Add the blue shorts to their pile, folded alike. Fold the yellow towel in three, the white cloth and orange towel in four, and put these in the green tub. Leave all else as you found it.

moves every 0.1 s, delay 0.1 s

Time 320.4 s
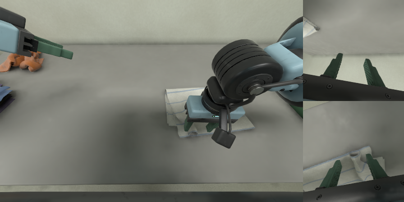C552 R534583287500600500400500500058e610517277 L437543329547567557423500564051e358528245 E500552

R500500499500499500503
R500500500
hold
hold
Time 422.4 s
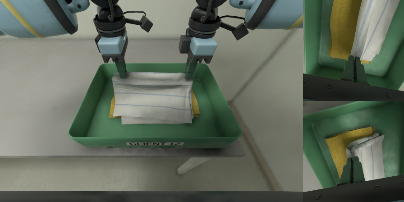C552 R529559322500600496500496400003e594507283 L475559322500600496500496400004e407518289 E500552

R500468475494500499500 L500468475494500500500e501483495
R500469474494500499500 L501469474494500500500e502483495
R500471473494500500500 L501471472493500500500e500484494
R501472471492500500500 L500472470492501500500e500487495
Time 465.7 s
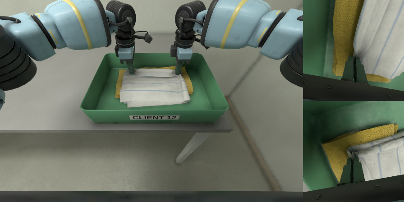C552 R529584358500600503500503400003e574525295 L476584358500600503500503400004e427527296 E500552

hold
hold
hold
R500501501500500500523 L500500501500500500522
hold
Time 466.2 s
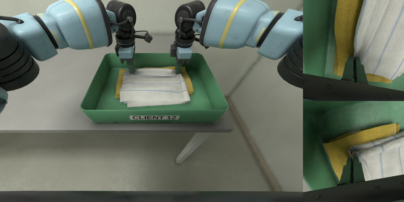C552 R529584358500600503500503400010e574526295 L476584359500600503500503400010e427527296 E500552

L500500500
hold
hold
hold
R500490502 L500491502
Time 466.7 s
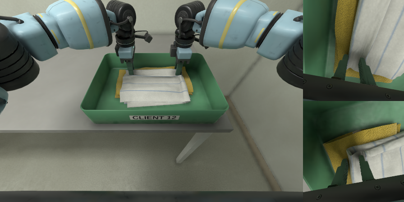C552 R529584359500600503500503400026e574526295 L476584358500600503500503400026e427527296 E500552

R500480503500500500503 L500480504500500500504
R500470503 L500470503
R501465502500500500503 L499465502500500500503
R504463500499500500500 L496463500
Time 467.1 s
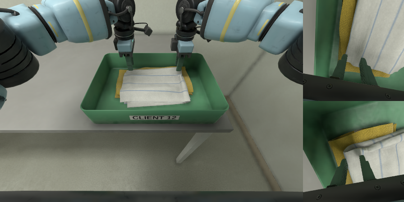C552 R529575360500600503500503400032e572521294 L475575360500600503500503400033e430522295 E500552

R508464497499500500503 L492464497499500500503
R514465494499500500500 L486464494
R518465492499500500503 L482465492498500500503
R522466490498500500500 L478466489
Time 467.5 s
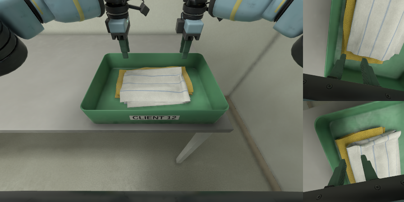C552 R534557358500600502500502400038e574514292 L470557358500600501500501400039e427515293 E500552

R524468488 L476469487
R521475488 L479475488499500500500
R516483490 L485483490
R509492495 L492492495
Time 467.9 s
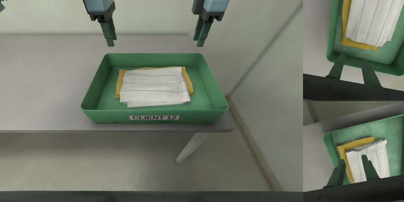C552 R542547353500600501500501400038e582508288 L462547353500600500500500400039e419510290 E500552

R503498499499500500503
hold
hold
hold
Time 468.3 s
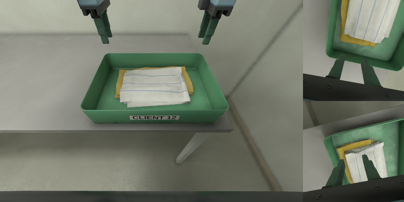C552 R544546352500600500500500400041e582508288 L461545353500600500500500400039e418509290 E500552

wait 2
B501501500
B501502500
L500500500 B501504500
B501505500
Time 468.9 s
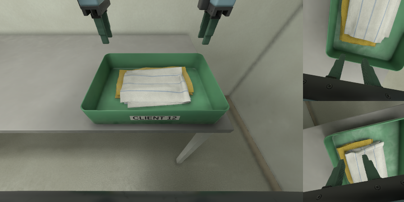C552 R543546352500600500500500400041e582508288 L461546353500600500500500400039e418509290 E500552

B501506500
B501507500
B501508500
B502510500
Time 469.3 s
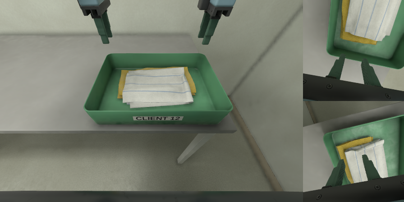C552 R543546352500600500500500400041e582508288 L461545353500600500500500400039e419509290 E500552

B502511500
B502512500
B503513500
B503514499
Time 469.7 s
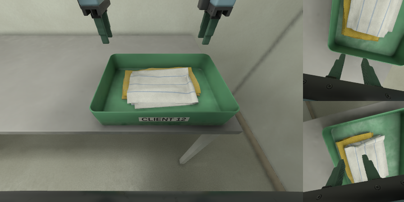C552 R543546352500600500500500400041e582508288 L461545353500600500500500400039e419509290 E500552

B503515499
B503517500
B503518500
B504519500
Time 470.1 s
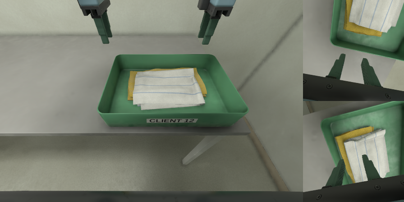C552 R544546352500600500500500400041e583508288 L461545353500600500500500400039e419509290 E500552

B504519500
B504520500
B504522500
B505523499
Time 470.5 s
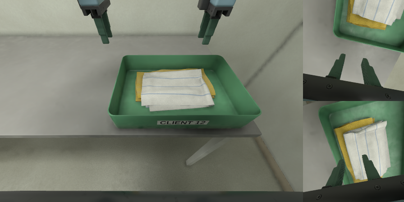C552 R543546352500600500500500400041e581508288 L461545353500600500500500400039e418509290 E500552

B505524499
B505525500
B505526500
B505527500
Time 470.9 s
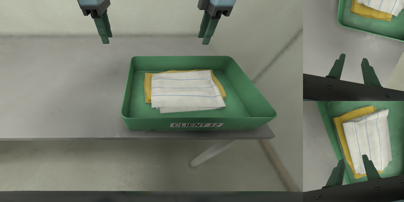C552 R544546352500600500500500400041e583508288 L461545353500600500500500400039e420509290 E500552

B505528500
B505529500
B506530499
B506530499
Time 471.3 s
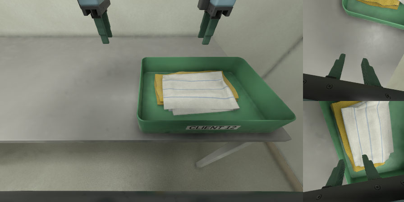C552 R544546352500600500500500400041e583508288 L461545353500600500500500400039e420509290 E500552

B506531500
B506532500
B507534499
B507534499
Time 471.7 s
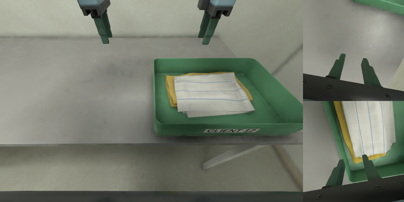C552 R544546352500600500500500400041e583508288 L461545353500600500500500400039e420509290 E500552

B507534500
B507535500
B507536500
B507536499
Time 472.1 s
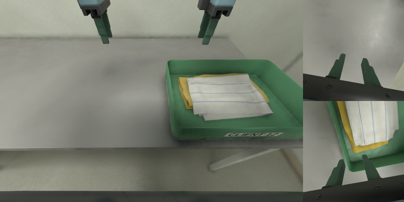C552 R544546352500600500500500400041e582508288 L461545353500600500500500400039e418509290 E500552

B507537499
B507538499
B507538500
B508539500
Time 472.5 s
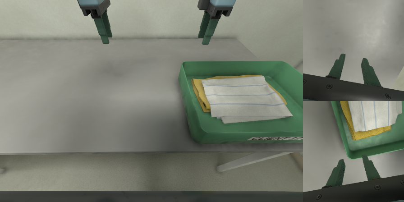C552 R544546352500600500500500400041e582508288 L461545353500600500500500400039e418509290 E500552

B508539500
B508540499
B507540499
B508540500
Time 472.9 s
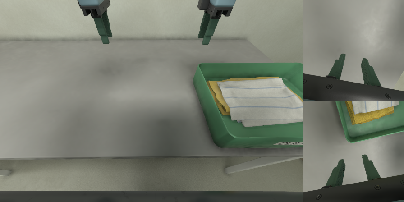C552 R544546352500600500500500400041e582508288 L461545353500600500500500400039e418509290 E500552

B508540500
B508541500
B508542499
B508542499
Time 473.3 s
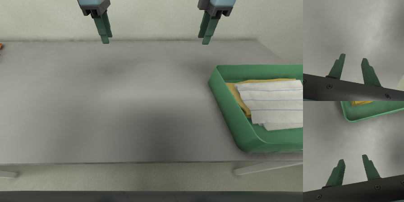C552 R544546352500600500500500400041e584508288 L461545353500600500500500400039e421509290 E500552

B508542499
B508542500
B508541500
B508541500
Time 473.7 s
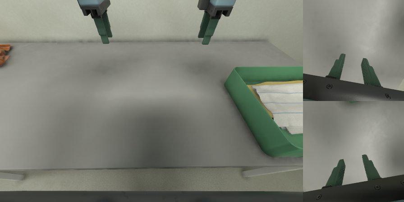C552 R544546352500600500500500400041e582508288 L461545353500600500500500400039e419509290 E500552

B508542499
B508543499
B508542499
B509542500
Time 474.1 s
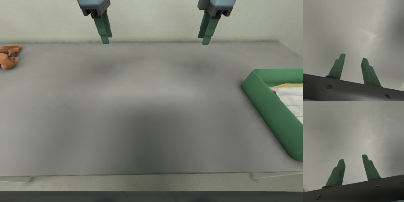C552 R544546352500600500500500400041e582508288 L461545353500600500500500400039e419509290 E500552

B509542500
B508542500
B508542499
B508542499
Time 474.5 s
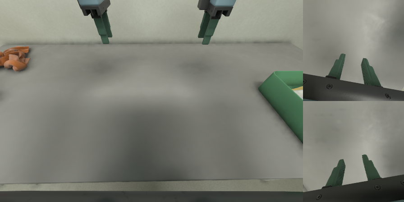C552 R544546352500600500500500400041e582508288 L461545353500600500500500400039e419509290 E500552

B508542499
B508541500
B508541500
B508540500
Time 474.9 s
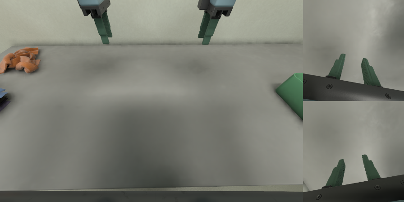C552 R544546352500600500500500400041e582508288 L461545353500600500500500400039e419509290 E500552

B508540499
B508540499
B507539499
B507539500
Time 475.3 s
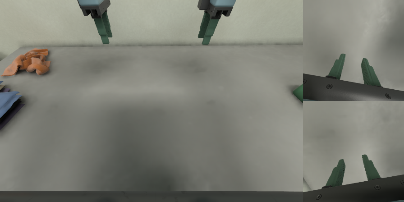C552 R544546352500600500500500400041e582508288 L461545353500600500500500400039e418509290 E500552

B508538500
B508538500
B507537499
B507536499
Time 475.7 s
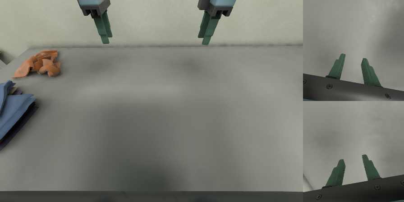C552 R544546352500600500500500400041e584508288 L461546353500600500500500400039e420509290 E500552

B507536499
B507535500
B507535500
B506534500
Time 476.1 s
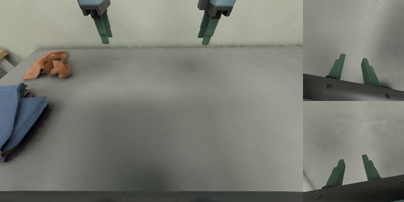C552 R544546352500600500500500400041e584508288 L461545353500600500500500400039e420509290 E500552

B506533500
B506532500
B507532499
B506531499
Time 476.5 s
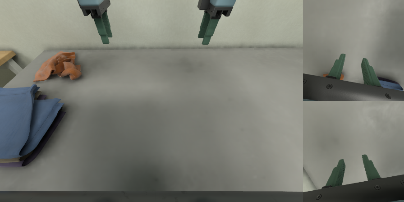C552 R544546352500600500500500400041e582508288 L461545353500600500500500400039e418509290 E500552

B506530500
B506529500
B506528499
B505528499
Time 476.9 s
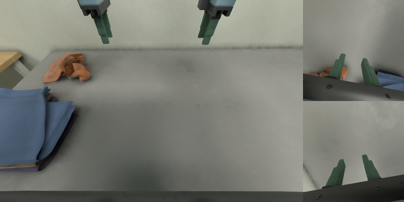C552 R544546352500600500500500400041e582508288 L461545353500600500500500400039e419509290 E500552

B505527500
B505526500
B505524500
B504523500
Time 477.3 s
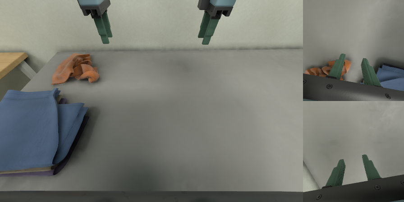C552 R544546352500600500500500400041e582508288 L461545353500600500500500400039e419509290 E500552

B504522500
B504522499
B504521499
B504519500
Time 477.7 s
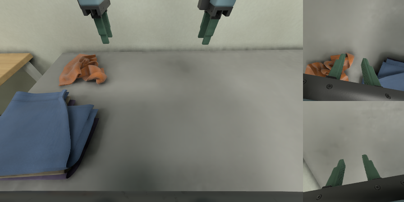C552 R544546352500600500500500400041e582508288 L461545353500600500500500400039e419509290 E500552

B504518500
B503517500
B503516500
B503515500
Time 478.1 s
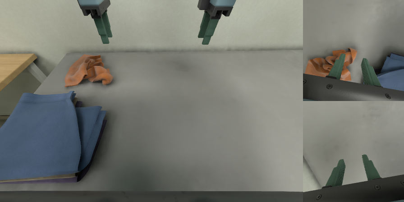C552 R544546352500600500500500400041e583508288 L461545353500600500500500400039e419509290 E500552

B503514500
B502512500
B502511500
B502510500
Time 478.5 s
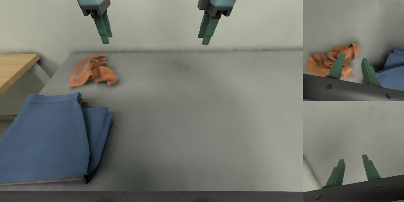C552 R544546352500600500500500400041e582508288 L461545353500600500500500400039e418509290 E500552

B502509500
B502508500
B501507499
B501505499
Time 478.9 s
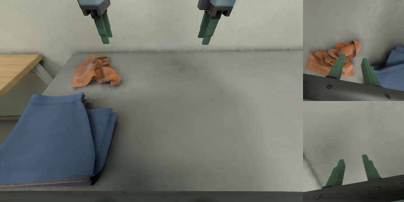C552 R544546352500600500500500400041e582508288 L461546353500600500500500400039e419509290 E500552

B501504500
B501503501
hold
hold
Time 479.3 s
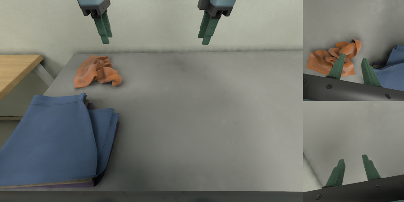C552 R544546352500600500500500400041e582508288 L461546353500600500500500400039e419509290 E500552

hold
hold
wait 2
E512490
E537470
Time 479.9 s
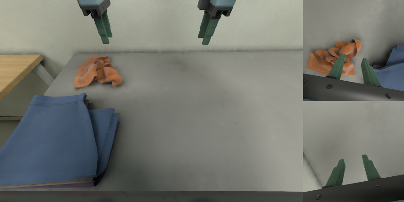C552 R544546352500600500500500400041e582508288 L461545353500600500500500400039e419509290 E500552

E563449
E577438
E566447
hold
